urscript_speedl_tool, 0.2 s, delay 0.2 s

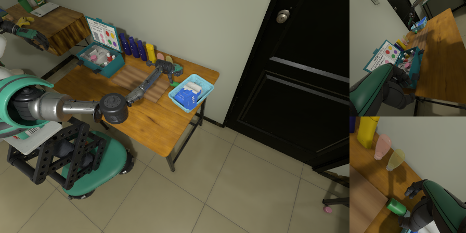R -55 738 721, 5 100 -1, 41 -1 91, 51, tips 15 14 124, 24 80 125, 7 80 125, -10 40 66, -22 39 60. L -896 606 916, 17 99 1, -99 17 -2, 22, tips 15 -29 125, 21 -65 125, 4 -65 126, -13 -66 122, -28 -68 109. Base. Camera 1528, -6 86 51, 100 7 0

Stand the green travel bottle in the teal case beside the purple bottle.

speedl(in_tool([-0.002, 0.004, 0.026, 0.00, 0.00, 0.00]), a=5) # right
rq_move(118) # right
set_thumb([0.000, 0.000, 0.000]) # right
set_index([0.000, 0.000, 0.000]) # right
set_middle([0.000, 0.000, 0.000]) # right
set_ring([0.000, 0.000, 0.000]) # right
set_little([0.000, 0.000, 0.000]) # right
speedl(in_tool([0.000, 0.000, 0.000, 0.00, 0.00, 0.00]), a=5) # left
rq_move(196) # left
set_thumb([0.000, 0.000, 0.000]) # left
set_index([0.000, 0.000, 0.000]) # left
set_middle([0.000, 0.000, 0.000]) # left
set_ring([0.000, 0.000, 0.000]) # left
set_little([0.000, 0.000, 0.000]) # left
set_base([0.000, 0.000, 0.00])
